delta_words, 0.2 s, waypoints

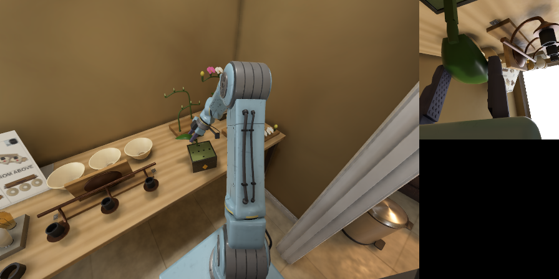R -86 512 583, -57 81 -13, 21 -1 -98, 44. Camera 696, 0 66 75, 100 0 0

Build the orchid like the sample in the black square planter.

R left 19 down 13 near 25 tipnear 1 ccw 6 tipleft 3 close 10
